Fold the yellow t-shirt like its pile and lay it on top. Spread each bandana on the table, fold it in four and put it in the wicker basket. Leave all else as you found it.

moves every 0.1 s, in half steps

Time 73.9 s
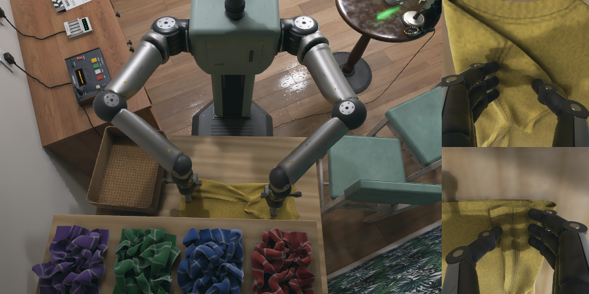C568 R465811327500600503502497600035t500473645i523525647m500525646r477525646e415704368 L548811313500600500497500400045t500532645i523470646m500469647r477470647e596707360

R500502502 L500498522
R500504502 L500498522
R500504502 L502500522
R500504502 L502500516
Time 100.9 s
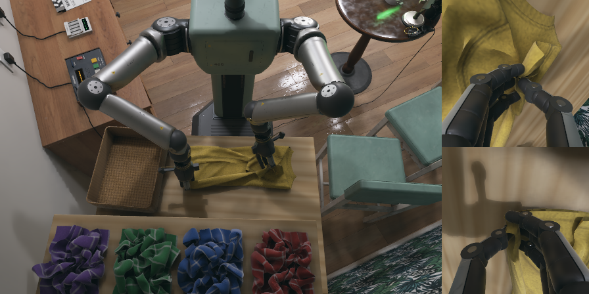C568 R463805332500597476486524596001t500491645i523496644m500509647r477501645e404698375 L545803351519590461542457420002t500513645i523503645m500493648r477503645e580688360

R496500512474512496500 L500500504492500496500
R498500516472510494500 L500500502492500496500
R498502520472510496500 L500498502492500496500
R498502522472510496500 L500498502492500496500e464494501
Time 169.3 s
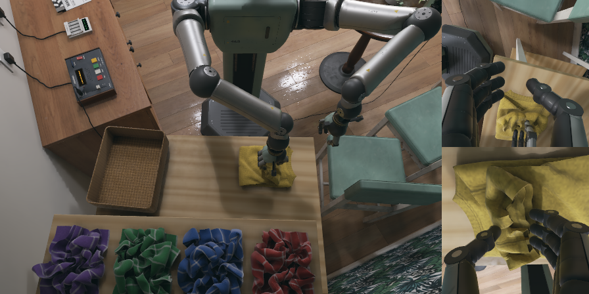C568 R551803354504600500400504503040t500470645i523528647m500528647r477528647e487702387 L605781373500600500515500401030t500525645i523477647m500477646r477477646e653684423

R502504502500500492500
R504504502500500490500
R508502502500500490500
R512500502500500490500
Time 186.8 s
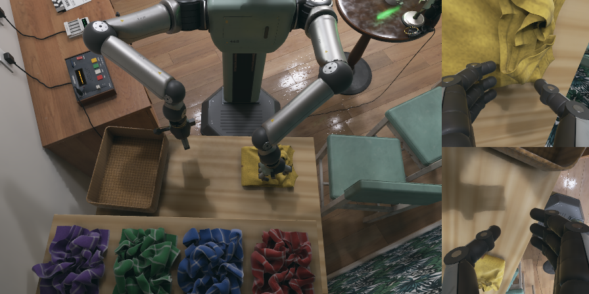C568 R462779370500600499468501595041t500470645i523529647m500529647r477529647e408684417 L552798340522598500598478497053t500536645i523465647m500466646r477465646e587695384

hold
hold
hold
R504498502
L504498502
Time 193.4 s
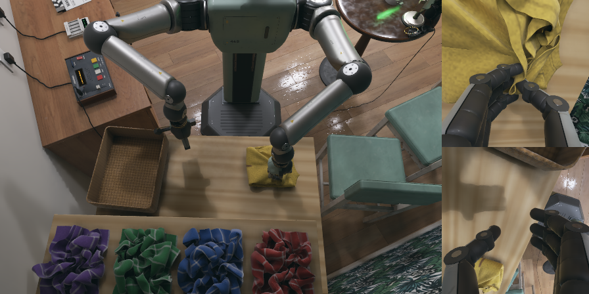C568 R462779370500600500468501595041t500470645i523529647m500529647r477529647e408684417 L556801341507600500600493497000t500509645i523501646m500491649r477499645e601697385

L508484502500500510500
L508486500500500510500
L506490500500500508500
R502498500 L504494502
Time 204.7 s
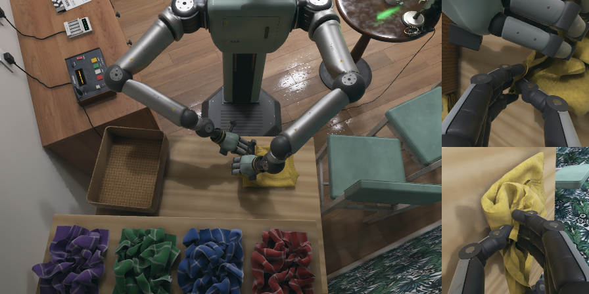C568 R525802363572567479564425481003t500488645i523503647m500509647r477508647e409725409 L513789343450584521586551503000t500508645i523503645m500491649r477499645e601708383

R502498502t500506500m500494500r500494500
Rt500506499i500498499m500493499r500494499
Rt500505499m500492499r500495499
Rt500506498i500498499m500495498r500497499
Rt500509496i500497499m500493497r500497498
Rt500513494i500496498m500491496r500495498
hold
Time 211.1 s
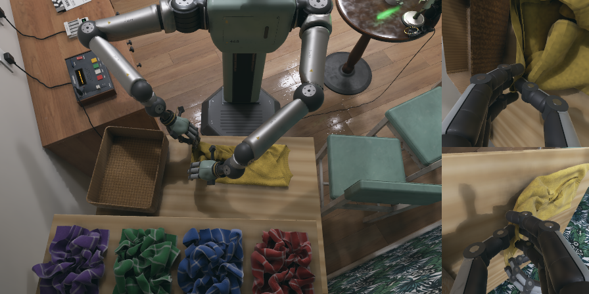C568 R470791372553581475584447505000t500493645i523496645m500510649r477501647e385714447 L469791339431570515572570503000t500508645i523503645m500491649r477499645e573722383

R496510504 L496510500
R498504504
hold
hold
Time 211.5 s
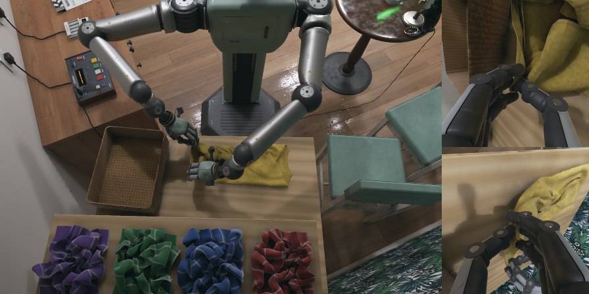C568 R469793372553581474584447505000t500493645i523496645m500510649r477501647e384714448 L468793339430570515571570503000t500508645i523503645m500491649r477499645e572723383

hold
R506490502 L508488502
R514480502500502502500 L514478502
R522468504500502504500e506484484 L524468500500500498500
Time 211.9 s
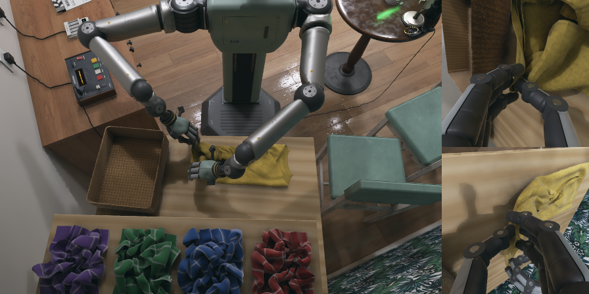C568 R470791372552581474585447505000t500493645i523496645m500510649r477501647e385714447 L469791339430570515571570503000t500508645i523503645m500491649r477499645e573722383

R528460504500500506500e508476472 L530460500502502496500e514466498
R534454502502500508500 L534452502502502494500
R538452503502502508500 L540450499500500494500
R540456503502502510500 L542456501502502494500
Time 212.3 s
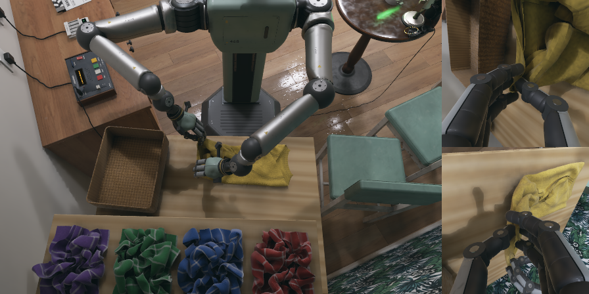C568 R478780372547584475588452504000t500493645i523496645m500510649r477501647e387708440 L477781338433573516574567503000t500508645i523503645m500491649r477499645e579714382

R542460501502500510500 L542458499502502494500
R542464501500500508500 L542464499
R542468503500502508500 L546466501502500498500
R546470503502502508500 L548470501502502498500
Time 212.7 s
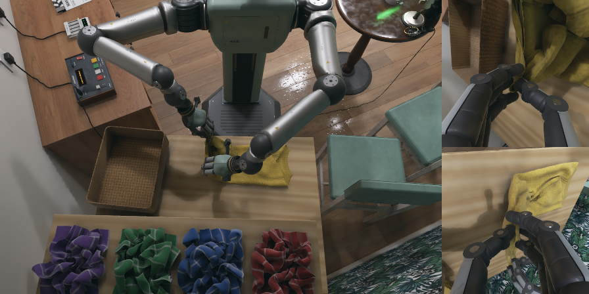C568 R487773372542588475591458503000t500493645i523496645m500510649r477501647e393702430 L486773338435574517576565504000t500508645i523503645m500491649r477499645e586709382

R548472501502500506500 L548472501
R546476501500500506500e541468453 L548476501502500500500
R546478501500500508500e543464453 L548476499502500500500
R546482503502500508500e547468453 L548480501
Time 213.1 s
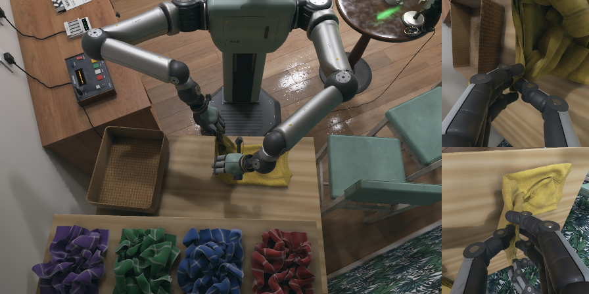C568 R497768372537590476593462503000t500493645i523496645m500510649r477501647e401695420 L496768338436574518576565504000t500508645i523503645m500491649r477499645e594705383

R546486501502502506500e547470457 L546486501502502500500
R546490501500502506500e551476457 L546490501
R544490501500502508500 L546492501502500502500
R544492501500500508500 L544492501
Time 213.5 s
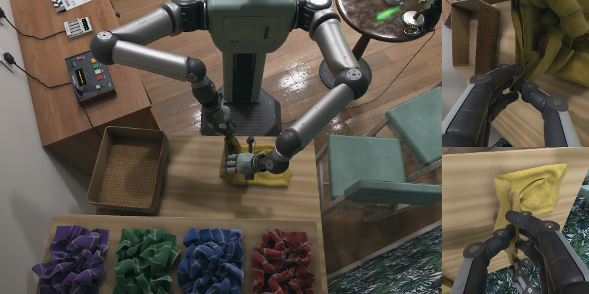C568 R506767371532592477595468501000t500493645i523496645m500510649r477501647e412688410 L506767338435573520575565505000t500508645i523502645m500491649r477499645e601704384

R544492501500500508500 L544492501500500502500
R540494501500502506500 L540494501
R534496502500502506500 L536496502500500502500
R526498502500500504500 L526496502
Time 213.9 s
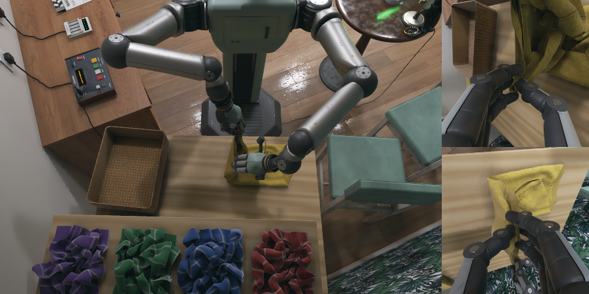C568 R514766371527594477596473501000t500493645i523496645m500510649r477501647e423685404 L514766338434573520575566505000t500508645i523502645m500491649r477499645e608704385

R518498502500500502500 L518498502
R508498504
R504498504
R502498502500500500500
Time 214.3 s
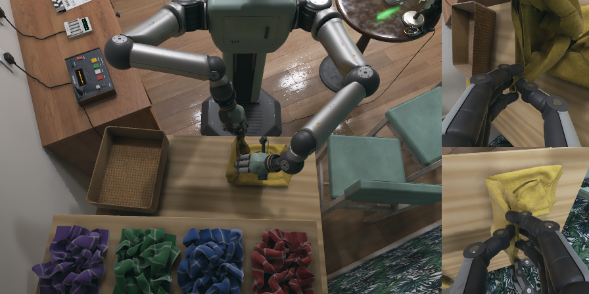C568 R516766371526594477596473500000t500493645i523496645m500510649r477501647e426684402 L515766338434573520575566505000t500508645i523502645m500491649r477499645e610704386

R500498502 L502498502500500502500
hold
hold
hold
R498498502 L498498502 B500501500
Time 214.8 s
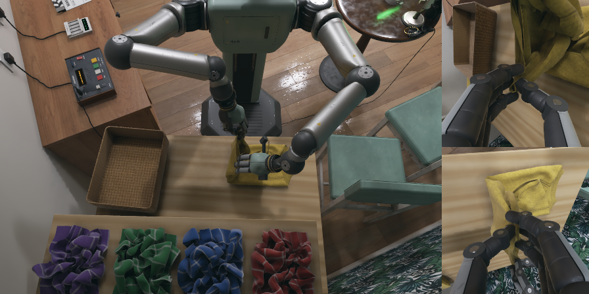C568 R516766371526594477596473501000t500493645i523496645m500510649r477501647e426684402 L515766338433572520574567505000t500508645i523502645m500491649r477499645e610704386

R494498502 L494498502 B500503500
R492500504 L492498502 B500505500
R488500504 L488498502 B500507500
R484498504 L484498502 B500509500
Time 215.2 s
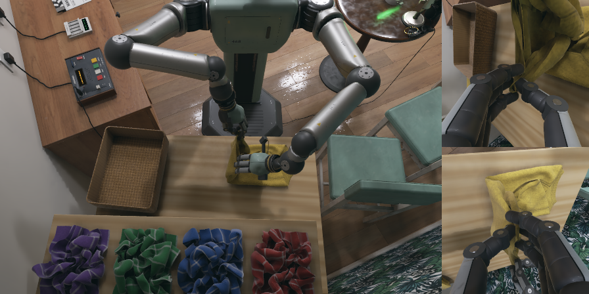C568 R516766371526594477596473501000t500493645i523496645m500510649r477501647e426684403 L515766338433572520574567505000t500508645i523502645m500491649r477499645e611705385

R480498504e482500512 L480498502e476492494 B500511500
R476498502 L476498502 B500513500
R474498502 L474498502 B500514500
R472500504 L474500502 B500514500
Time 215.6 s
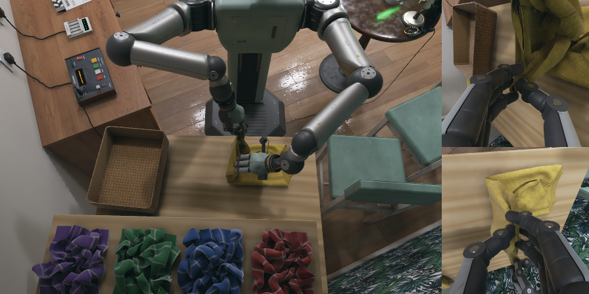C568 R516766371526594477596473501000t500493645i523496645m500510649r477501647e426685406 L515766338434572520574567505000t500508645i523502645m500491649r477499645e612704384

R472498504 L474498500 B500515500
R470498504 L470498502 B500515500
R472498502 L470498502 B500515500
R474498502 L472498502 B500515500
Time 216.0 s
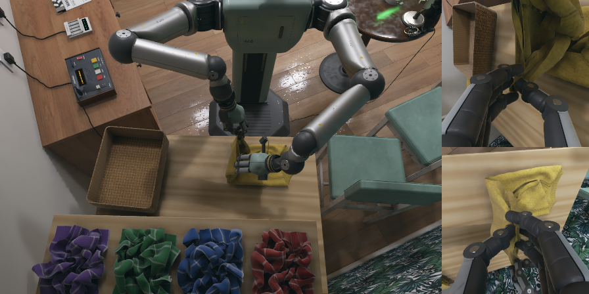C568 R516766371526594477596473501000t500493645i523496645m500510649r477501647e427686410 L515766338434572520574567505000t500508645i523502645m500491649r477499645e614704383

R474498502 L476498502 B500514500
R476498504 L478498502 B500513500
R478498504 L478498502 B500512500
R482498502 L480498502 B500510500
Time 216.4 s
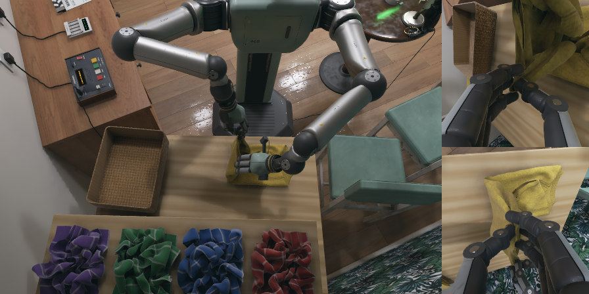C568 R516766371526594477596473501000t500493645i523496645m500510649r477501647e429688413 L516766338433572520574567505000t500508645i523502645m500491649r477499645e615705382

R486498502 L486498502 B500508500
R488498502 L490500502 B500506500
R492496504 L494500502 B500504500
hold
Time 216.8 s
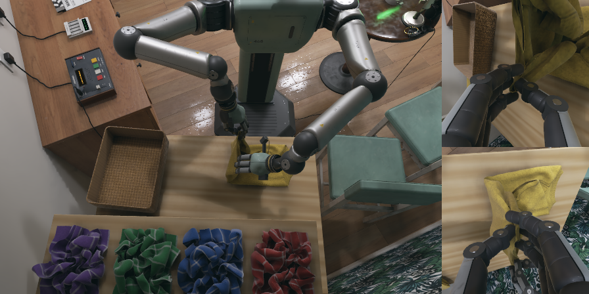C568 R516766371526594477596473501000t500493645i523496645m500510649r477501647e429689415 L516766338433572520574567505000t500508645i523502645m500491649r477499645e615705382

L500498502
hold
hold
R502498502
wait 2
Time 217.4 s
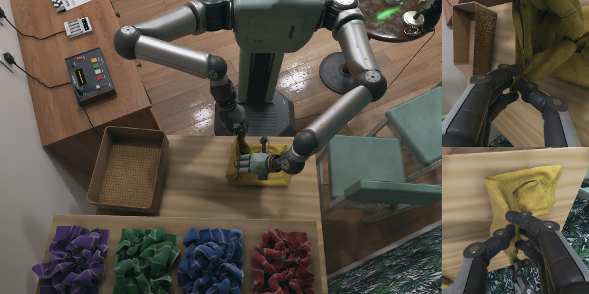C568 R516766371526594477596473501000t500493645i523496645m500510649r477501647e429689415 L515766338433572520574567505000t500508645i523502645m500491649r477499645e615705382

L502498502
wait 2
R508498502 L510498502
R516498502500500502500 L518498502500500502500
R526500502500500504500 L526500502
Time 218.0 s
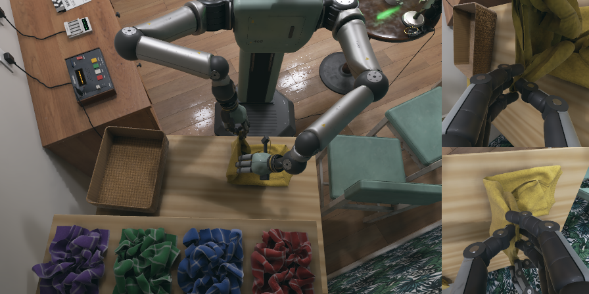C568 R518766371525594478597474501000t500493645i523496645m500510649r477501647e431688414 L517766338433571520574568505000t500508645i523502645m500491649r477499645e617705382

R534500502500500506500 L534502502500500504500
R540502501502500506500 L542504499498498504500
R546506501502502506500 L548506499498498504500
R548508501500502506500 L548508501500500506500
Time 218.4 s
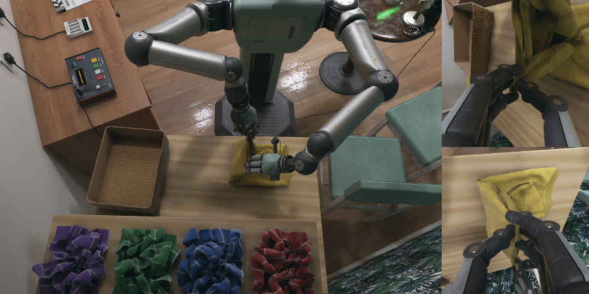C568 R526767371521595479598478500000t500493645i523496645m500510649r477501647e440686407 L526767337431570519572570505000t500508645i523502645m500491649r477499645e625707383

R548510501500500508500 L548510501500500506500
R546512501502500508500 L546512501498500506500
R544512501502502506500e560490469 L544514501498500506500
R544514501500502506500 L544516501500498504500
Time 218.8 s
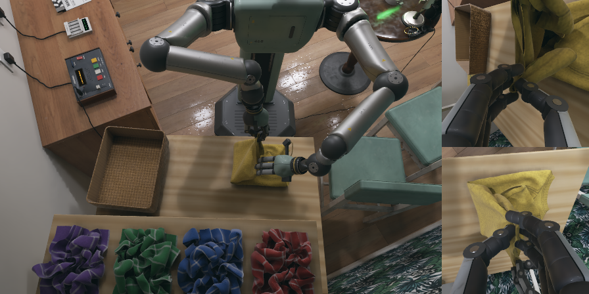C568 R536770370516597480599484499000t500493645i523496645m500510649r477501647e453684399 L536771337428567518568573506000t500508645i523502645m500491649r477499645e635710385

R544518501500500506500 L544518501500498504500
R542522503500500504500 L542524501498500506500
R542526501500502504500 L542528499498500506500
R540530501500500504500 L540530501500500504500
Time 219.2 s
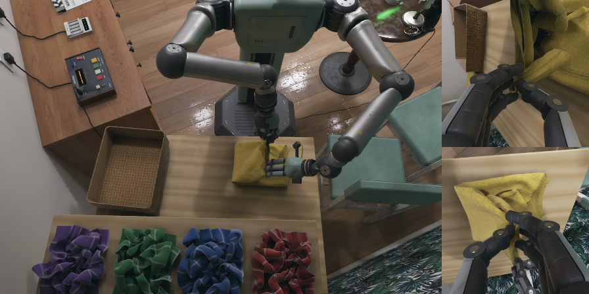C568 R545776370512597480599488499000t500493645i523496645m500510649r477501647e465684394 L545776336425564517566575506000t500507645i523502645m500491649r477499645e642714388

R538532501500500504500 L538532501500500504500
R536534504500502506500 L536534502498500504500
R536534504500502506500 L536534502498498506500
R534536504500500504500e552516487 L532534502
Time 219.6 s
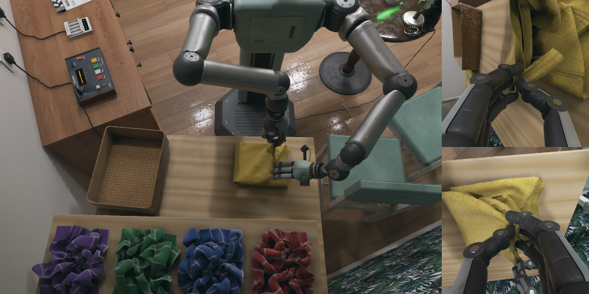C568 R553784370508598481600492498000t500493645i523496645m500510649r477501647e477688389 L553784336423561516563578506000t500507645i523502645m500491649r477499645e647719390

R530538502500500504500 L530536500500500504500e506516504
R528540502500500506500 L526536500500500504500e504512502
R528542502500500506500 L526536500500500504500e502518504
R526544504502502504500 L524538502500500506500
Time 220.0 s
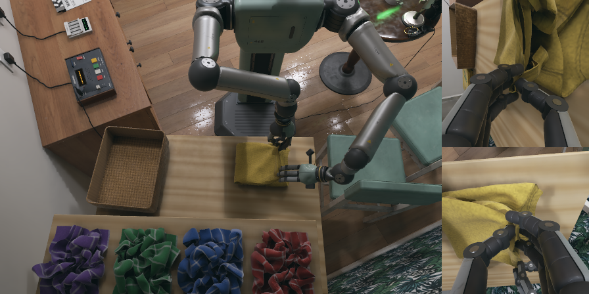C568 R559793370503598482600497498000t500493645i523496645m500510649r477501647e488692387 L559792336421559517560580506000t500507645i523502645m500491649r477499645e650723392

R524544504502502504500 L522538502
R520544504500500504500 L518536502498498504500
R516536502500500504500 L512528500
R512526502 L510522502500500502500
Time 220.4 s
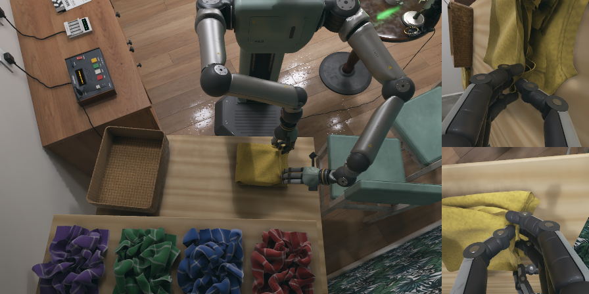C568 R563802370500599483600500497000t500493645i523496645m500510649r477501647e496698386 L563800336419556516558581506000t500507645i523502645m500491649r477499645e651728393

R506518502 L506514502
R502510504
hold
R500500504 L498498502
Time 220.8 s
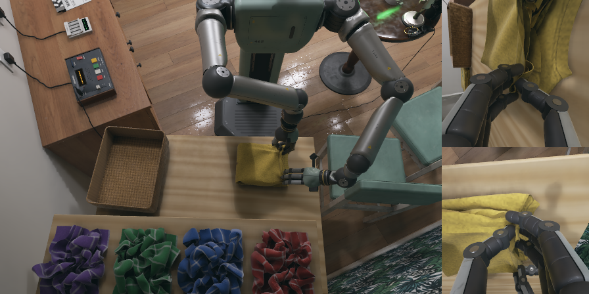C568 R564804370500599483600500497000t500493645i523496645m500510649r477501647e497700385 L564802336419556517557582506000t500507645i523502645m500491649r477499645e650729393

hold
hold
hold
R502502502 L502502500
R504504502 L504504500
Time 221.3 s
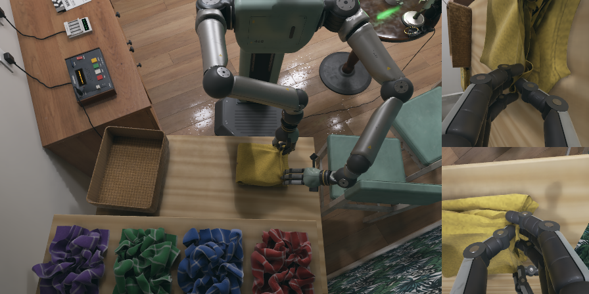C568 R564804370500599483600500497000t500493645i523496645m500510649r477501647e498700385 L564802336419556516557582506000t500507645i523502645m500491649r477499645e650729393

R506506502 L506506502
R508508502 L506506502
R506508504 L506504502
R504508504 L504504502
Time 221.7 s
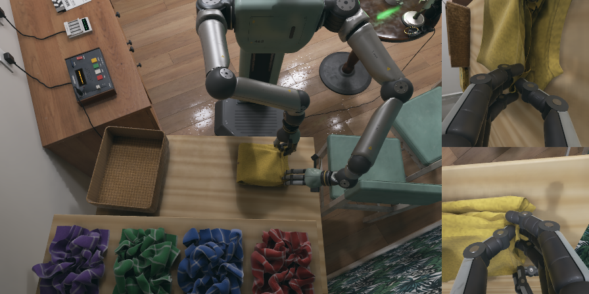C568 R566806370500599483600500497000t500493645i523496645m500510649r477501647e500702385 L566804336419556516557582506000t500507645i523502645m500491649r477499645e650730393

R502504502
hold
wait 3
Rt500506497i500503501m500492497r500499499 Lt500493497i500500499m500510496r500499500
Rt500486503i500523506m500512501r500520503 Lt500502499i500490501m500501497r500491501
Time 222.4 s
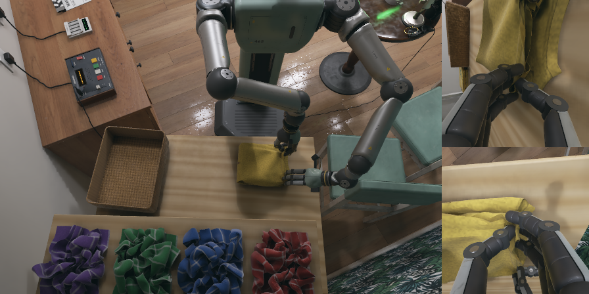C568 R566807370500599483600500497000t500493645i523496645m500510649r477501647e500702385 L566804336419556516557582506000t500507645i523502645m500491649r477499645e650730393

Rt500461505i500549506m500533502r500544504 Lt500514500i500481502m500489498r500483502
Rt500447501i500561501m500549499r500557500 Lt500520500i500477501m500484497r500478501
Rt500455499m500540498r500545497 Lt500520501m500484499r500482501
Rt500467495m500525496r500527495 Lt500512500i500486500r500488500
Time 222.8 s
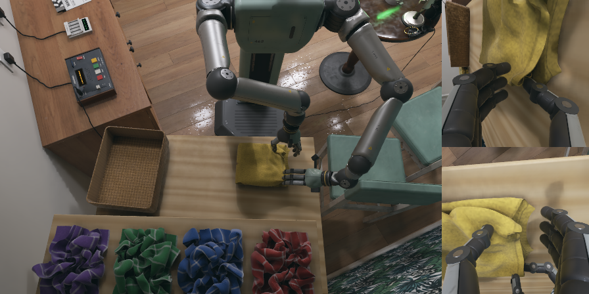C568 R566807370500599483600500497080t500452649i523551650m500550650r477552650e500702385 L566804336419556516557582506026t500522645i523482646m500478646r477480646e650730393

Rt500482496i500512497m500513497 Lm500496500
Rt500491497m500507498
hold
hold
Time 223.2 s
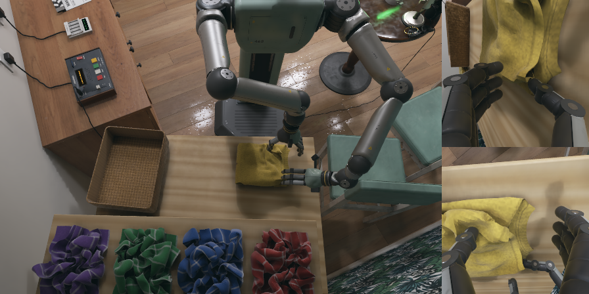C568 R566807370500599483600500497108t500437645i523562647m500562647r477563647e500702385 L566804336419556516557582506036t500528645i523474646m500474647r477474646e650730393

hold
hold
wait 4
R500498502
R506500502 L500498500
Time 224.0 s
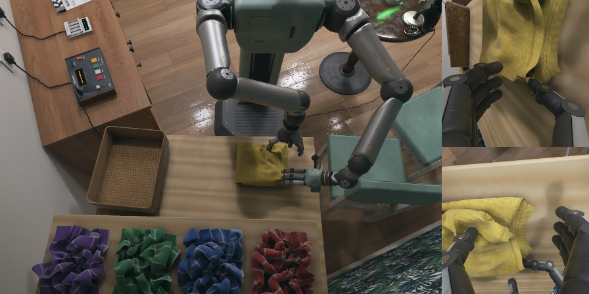C568 R567807370500599483600500497109t500436645i523563647m500563647r477563647e500702385 L566804336419556516557582506036t500528645i523474646m500474647r477474646e650730393

R512500502 L504496500
R516500502 L508494498
R520500502 L514492498
R522500502 L520488500
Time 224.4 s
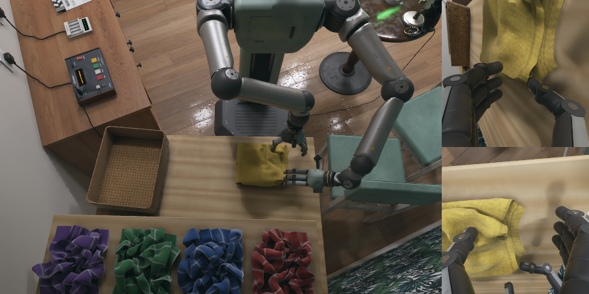C568 R570807370500599483600500497109t500436645i523563647m500563647r477563647e504703385 L568803335419556516557582506036t500528645i523474646m500474647r477474646e651729393

R518498502 L528484500
R512496502 L534482502496502496500
R504490500502500500500 L538474503494504490500
R498476498504500500500e500484502 L548460503490506486500
